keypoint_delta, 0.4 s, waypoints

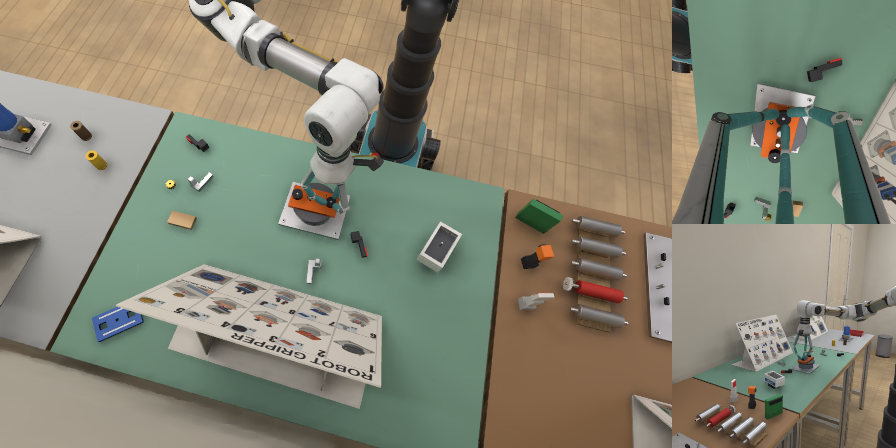R 8 796 393, 0 100 0, -55 0 -84, 18, tips 0 -15 199, 14 4 198, -13 10 200. Base. Camera 875, 2 92 39, 100 -2 0

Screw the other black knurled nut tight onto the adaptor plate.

R500499500490500485509500514t500505499i492501498m506491497 B500500500
